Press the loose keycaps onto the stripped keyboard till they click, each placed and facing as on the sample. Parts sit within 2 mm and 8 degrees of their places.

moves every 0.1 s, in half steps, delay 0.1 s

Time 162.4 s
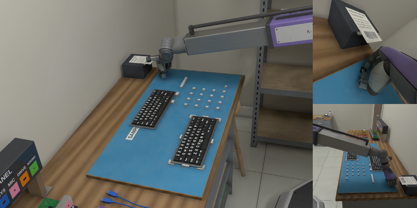C532 R487713649500600500480500598000t517533604i519558604m506536586r491531578l482532569e518656612

R503484500m500498496r500499496l502500496
R503474500i501494497m500498496r500499496l502500496
R500472500m500499496r500499496l501499496
R500478500t499504497m501499496r500499496l501499496
Rm501499496r500499496l500499496
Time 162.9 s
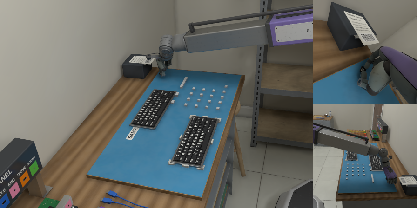C532 R487709649500600500480500598000t518534605i519559604m506533579r491530572l483531562e518653612

Rm500499496r500499496
R503498500m500499496r500499496l500500498
Rm500500496r500500496
hold
R502496497
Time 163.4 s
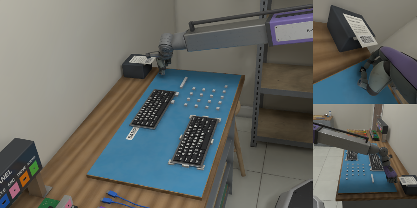C532 R487708649500600500480500598000t518534605i519559604m507532572r492528566l483530557e518652612

R508488481499502502500m500501498r500500497l501501500
R513480457499506502500
R522480423500510503500
R528488395500512503500
R533494379500514503500
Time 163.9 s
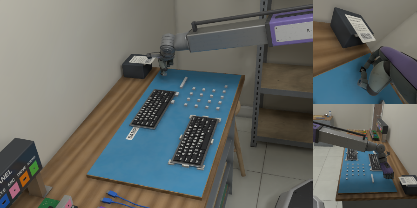C532 R490705638499600500485500599000t518534605i519559604m507533570r492528565l483531556e520650605

R535498370499516502500
R535498367499518502500
R535500367499518502500
R535498367499518502500
R536498369499516502500
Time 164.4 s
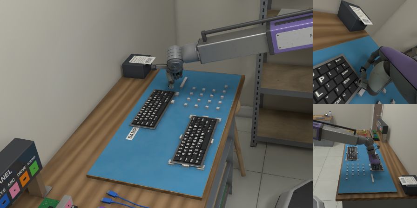C532 R498705607496600501499499600000t518534605i519559604m507533570r492528565l483531556e527649577

R535498370499516502500
R535498367499516502500
R535498367499516502500
R535500367499516502500
R536500366499518502500
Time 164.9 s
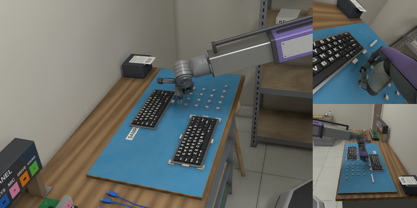C532 R506705575494600502512499599000t518534605i519559604m507533570r492528565l483531556e533649549

R535500367499518502500
R534498369499518502500
R535500367499516502500
R535500367499516502500
R535500370499516502500
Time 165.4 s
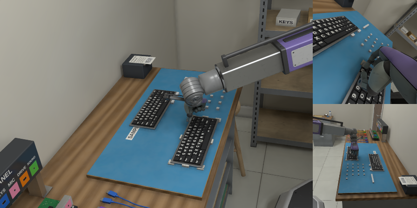C532 R514705543492600503526499596000t518534605i519559604m507533570r492528565l483531556e538649521

R531502382499516502500
R527508397497514500500
R519512424497510500500
R515514445497506500500
R508512471
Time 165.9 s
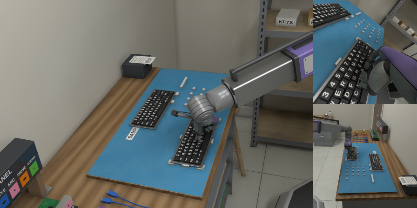C532 R521707518491600504537499593000t518534605i519559604m507533570r492528565l483531556e541651498

R504512488
R500508500
R500506503
R500502503500502500500
hold
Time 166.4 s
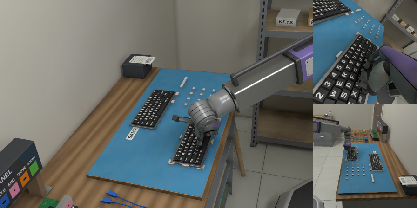C532 R521710515491600504538500593000t518534605i519559604m507533570r492528565l483531556e542653495

hold
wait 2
R502498504
hold
hold
R500498503
